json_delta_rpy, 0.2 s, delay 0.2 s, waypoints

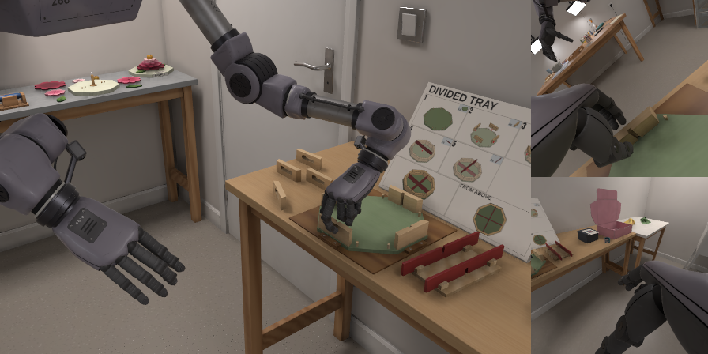R 379 -203 181, 0 50 -86, 100 0 0, 96, tips 15 -12 123, 26 105 124, 5 106 125, -16 106 122, -40 102 103. L 485 244 53, 0 -3 -100, 43 90 -3, 29, tips 15 -24 124, 22 -67 125, 5 -68 125, -12 -41 60, -28 -39 54. Base. Camera 879 -606 610, -51 74 -43, 82 57 -1

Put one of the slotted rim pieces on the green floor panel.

{"right": {"position": {"x": -0.2, "y": 0.5, "z": -1.1}, "rotation": {"roll": -0.3, "pitch": 0.0, "yaw": 0.1}, "thumb": {"thumb_x": 0.0, "thumb_y": 0.1, "thumb_z": 0.0}, "index": {"index_x": 0.0, "index_y": -0.1, "index_z": 0.0}, "ring": {"ring_x": 0.0, "ring_y": -0.1, "ring_z": 0.0}}, "left": {"position": {"x": -16.1, "y": 23.1, "z": 25.9}, "rotation": {"roll": -0.1, "pitch": 0.1, "yaw": 0.0}, "grip": 0.35, "thumb": {"thumb_x": 0.0, "thumb_y": 2.4, "thumb_z": 0.0}, "index": {"index_x": 0.5, "index_y": -2.8, "index_z": 0.0}, "middle": {"middle_x": 0.0, "middle_y": -2.6, "middle_z": 0.0}, "ring": {"ring_x": 0.0, "ring_y": 0.5, "ring_z": 4.9}, "little": {"little_x": 0.0, "little_y": 1.0, "little_z": 3.9}}, "base": {"forward": -0.2, "left": 0.2, "turn_left": -0.1}}
